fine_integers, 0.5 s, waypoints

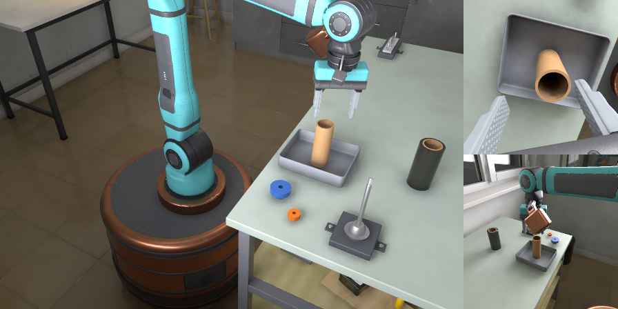R 550 -152 161, 0 0 -100, -95 -32 0, 70. Camera 643 -1002 686, -30 72 -62, 93 38 -1
55003,-15169,16095,25471,-18374,31,6976

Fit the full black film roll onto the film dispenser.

67623,-14311,17095,25590,-18298,-22,7676
